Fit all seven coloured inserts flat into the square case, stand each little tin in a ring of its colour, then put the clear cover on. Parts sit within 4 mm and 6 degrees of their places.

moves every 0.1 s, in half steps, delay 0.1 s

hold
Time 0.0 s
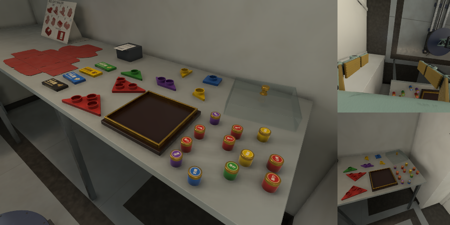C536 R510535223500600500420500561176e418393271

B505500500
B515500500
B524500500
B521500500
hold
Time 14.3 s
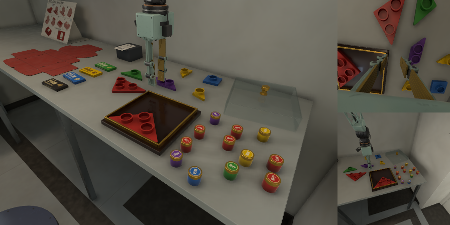C536 R489585436499600498557502582051e430407395

R514514614
R510522591
R509524556
R506516529
hold
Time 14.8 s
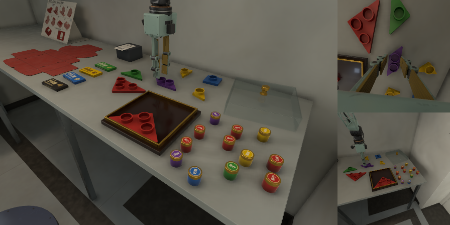C536 R492589460499600498557502582051e430418410

hold
hold
R500500500
R500502500
R503514500
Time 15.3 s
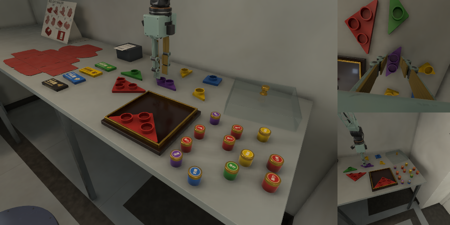C536 R493590461500600500557500582051e430419410

R503526500
R503530500
R500522500
hold
hold
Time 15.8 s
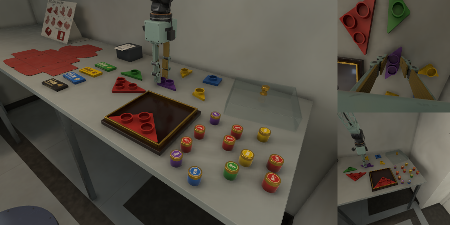C536 R493595460500600500557500582051e432422412

R500500500
hold
hold
hold
R500500500500500500481
hold
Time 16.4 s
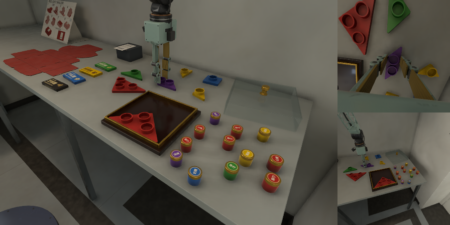C536 R493596460500600500557500582051e432422412

hold
hold
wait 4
R500486497
R499470487
R498448459
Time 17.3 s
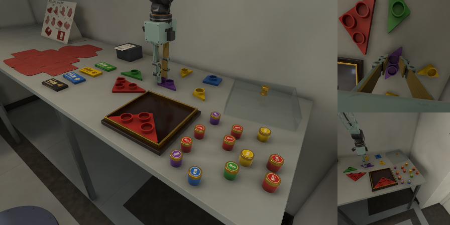C536 R493595460500600500557500582040e432422412

R496438428
R492446395
R491466375
R491488365
R492496368
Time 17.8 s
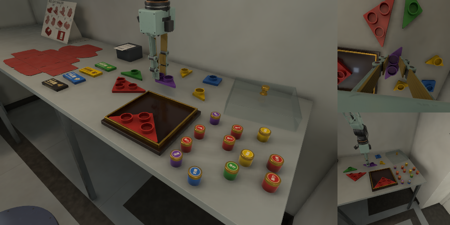C536 R491583440501600502557498582040e429407396

R493504387
R494508409
R495510442
R498508469
hold
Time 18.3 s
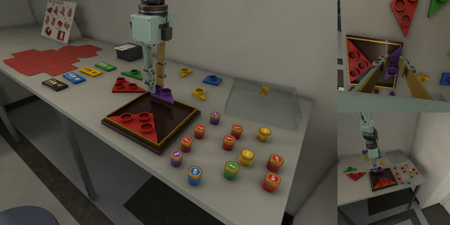C536 R489583413500600502557498582040e431400381

R500502500497498500500
hold
R500500500
R500502500
R500510500
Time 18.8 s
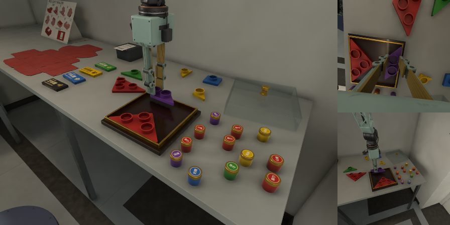C536 R489584412500600500556500583040e431401382

R500520500
R500524500
R500522500
R500520500
R500516500
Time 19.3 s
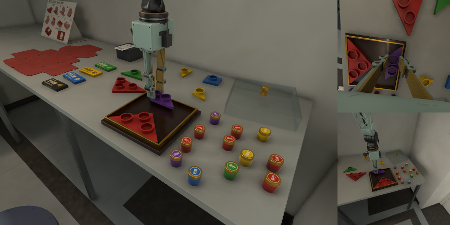C536 R489588412499600500556500583040e434404383

R500512500
R500508500
hold
hold
R500500500500500500511
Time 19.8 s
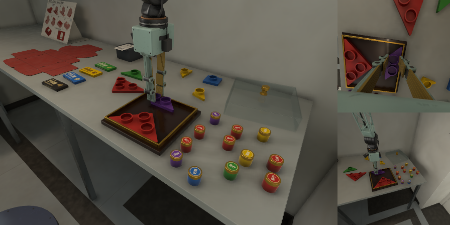C536 R489591412500600500556500583040e435406383

hold
hold
hold
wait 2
R500488500
R500476500
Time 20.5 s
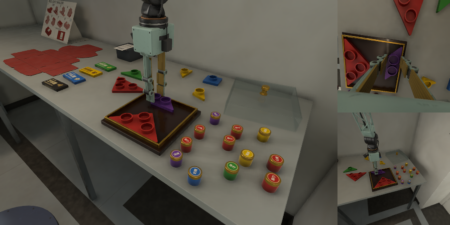C536 R489591412500600500556500583051e435406383

R494470505
R482476514500502500500
R453486535500506500500
R424494554500508500500
R402500570498510499500
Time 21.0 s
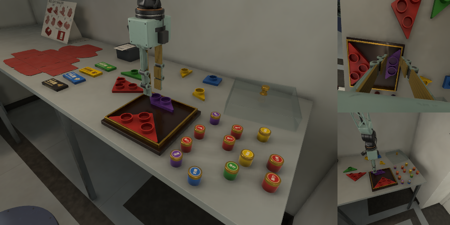C536 R483585416500600500559500581051e427400387

R393500576500512500500
R389500578500512503500
R395502574500510503500
R408514566500508503500
R424522554502508504500
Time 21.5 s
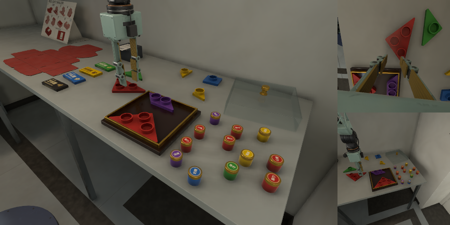C536 R458585434502600499566500575051e414397400

R454522533
R475514517
hold
hold
hold
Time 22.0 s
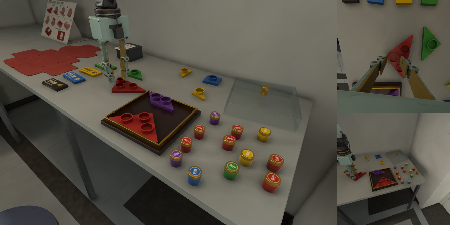C536 R447590443501600499568500573051e409398408

R500502500
hold
hold
R500514500
R500526500
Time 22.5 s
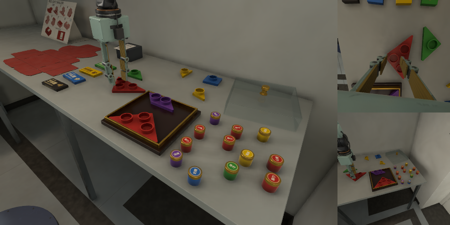C536 R447590443500600500569500573051e410399407

R502530501
R500522500
R500512500
hold
hold
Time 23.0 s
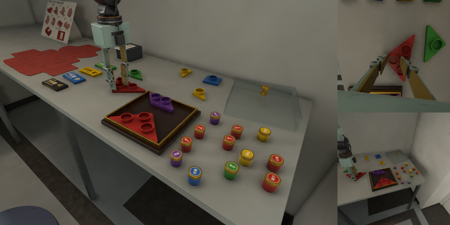C536 R447596443500600500569500573051e413403410

R500500500500500500482
hold
hold
hold
hold
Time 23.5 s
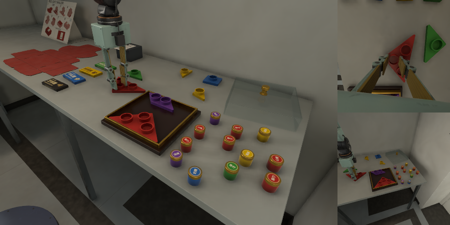C536 R447596443500600500568500573040e413403410

R500500500500500500492
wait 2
R505486494500494500500
R510470483500484500500
R525448462500462500500
R538438444500442500500
R545446431500434500500
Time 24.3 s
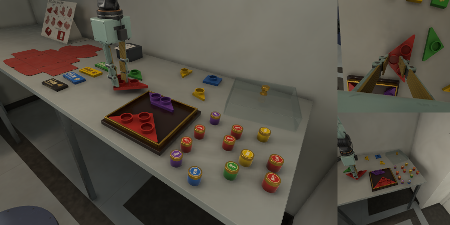C536 R450588437500600500553499585040e412398405

R548466431498432499500
R549486429496430499500
R547494428496430499500
R546500430498432499500
R548500431498432499500
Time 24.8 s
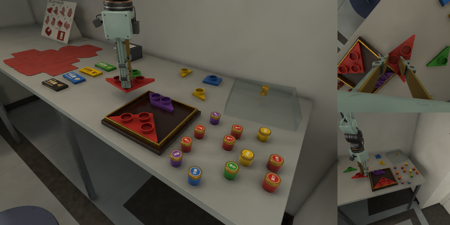C536 R462582419499600501491499600040e416392389

R548500431497430498500
R545500431497430498500
R545500431498432496500
R543504437500438497500
R537510445498446499500
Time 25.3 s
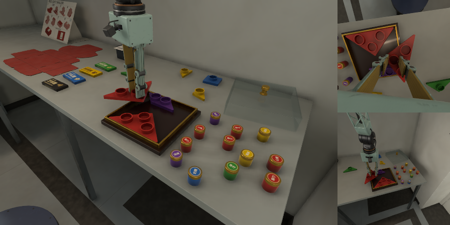C536 R474582400500600501434499575040e424393377

R526512464497464498500
R514508481497480498500
R503504492
R501502498498498499500
R500500500
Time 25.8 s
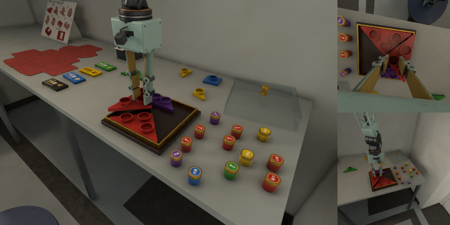C536 R479584393500600500418500557040e429395372

hold
hold
R500508500
R500518500
R500524500
R498524499
